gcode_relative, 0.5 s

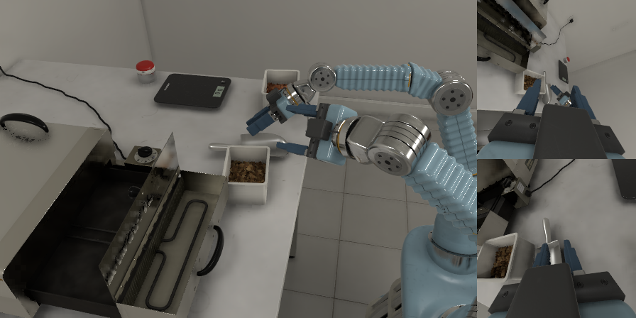R 672 -135 922, 75 35 -56, 24 -94 -25, 30. L 534 142 1148, 79 -50 -35, -13 -70 70, 60. Camera 450 804 1668, 20 -72 -67, -97 -23 -5

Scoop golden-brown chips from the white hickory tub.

T1 G91 G1 X4.4 Y7.6 Z-23.7 A0.1 B0.4 C-0.2 S30.0
